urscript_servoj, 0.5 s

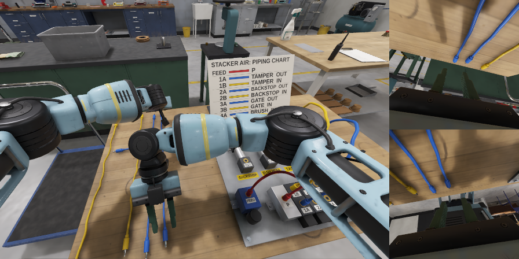R joints 111 -5 -99 86 125 -92 75, 275 77 72, -66 -16 -74, 24 -97 0, 34. L joints 115 19 -104 67 50 -60 -102, 750 171 66, 66 16 -73, -23 97 1, 34. Torso joints 394. Base. Head 0 46. Camera 199 0 491, 69 0 -72, 0 -100 0
servoj([1.9362, -0.0857, -1.7221, 1.5045, 2.1824, -1.5990, 1.3137]) # right
rq_move(175) # right
servoj([2.0097, 0.3396, -1.8152, 1.1697, 0.8740, -1.0455, -1.7774]) # left
rq_move(175) # left
set_torso([0.394])
set_base([0.000, 0.000, 0.0000])
set_head([0.0004, 0.8036])

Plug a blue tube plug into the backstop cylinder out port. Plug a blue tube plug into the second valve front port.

servoj([1.8297, -0.1183, -1.7531, 1.3932, 2.2242, -1.6099, 1.2855]) # right
servoj([1.9582, 0.3262, -1.8729, 1.0886, 0.7011, -0.8904, -1.6923]) # left
set_base([0.000, 0.000, -0.0002])
